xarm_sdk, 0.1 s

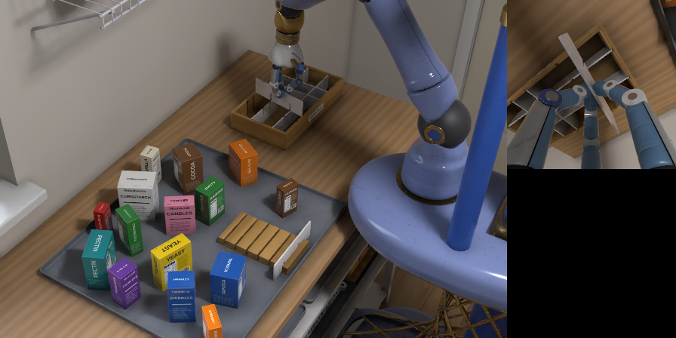R 519 -114 138, 0 8 -100, 93 37 3, 0, tips 0 -6 146, 8 6 147, -6 3 145. Base. Camera -265 1335 1273, 39 -65 -65, -85 -52 1
arm.set_servo_cartesian([519.1, -114.1, 137.9, 178.2, -4.1, 111.9])
arm.set_gripper_position(0)
arm.move_thumb(0.0, -6.4, 146.1)
arm.move_index(8.4, 5.7, 146.9)
arm.move_middle(-6.3, 2.9, 145.3)
base.move(0.0, 0.0, 0.0)

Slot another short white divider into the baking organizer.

arm.set_servo_cartesian([539.4, -148.7, 122.7, 177.2, -3.7, 118.9])
arm.move_thumb(0.0, 5.1, 139.4)
arm.move_index(-8.5, -4.4, 135.5)
arm.move_middle(7.7, -4.4, 135.7)
base.move(0.2, 0.0, 0.0)
